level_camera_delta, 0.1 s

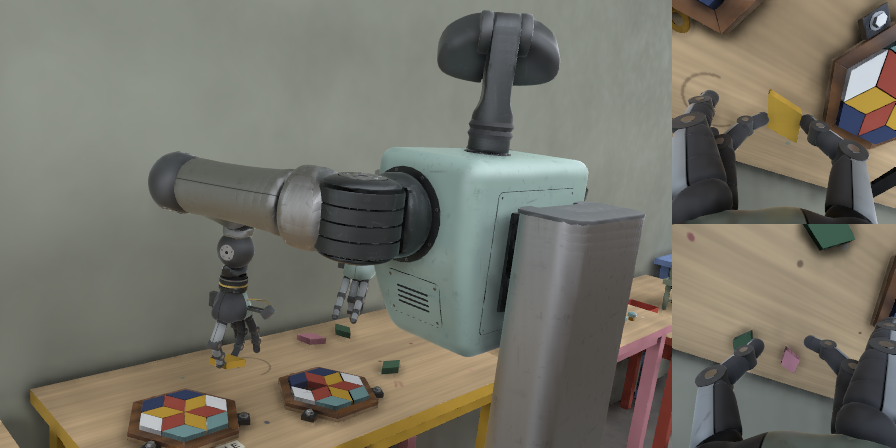R 102 537 1560, 0 100 0, -31 0 -95, 46, tips 0 -33 145, 23 100 131, 0 31 147, -23 101 131. L -175 573 1290, -1 100 0, -42 -1 -91, 34, tips 0 27 145, 23 -79 144, 0 -25 146, -23 -87 141. Base. Camera 646, 2 20 98, 100 -10 0

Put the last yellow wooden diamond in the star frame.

R500500500500500500501i500503497m500500500r500502498 L554499498500495499485t500494498i500501500m500509497r500502501 B500500500
